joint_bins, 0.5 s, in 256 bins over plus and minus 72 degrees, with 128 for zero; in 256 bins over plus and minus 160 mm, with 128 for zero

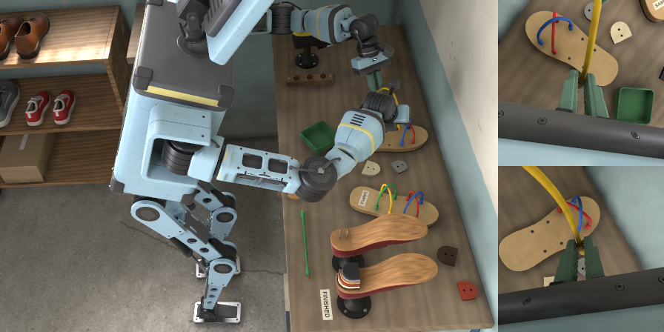R joints 93 11 -74 70 -119 57 -18, 656 37 160, 44 43 -79, 89 -33 31, 10. L joints 85 34 -54 83 -103 81 -26, 608 163 181, 20 -42 -88, -91 -41 -1, 10. Torso joints 450. Base. Camera 261 -1198 1440, -4 65 -76, 100 -2 -7

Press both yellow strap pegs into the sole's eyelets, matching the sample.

101 129 139 136 89 98 178 1 91 135 139 144 112 70 141 1 128 128 128 128
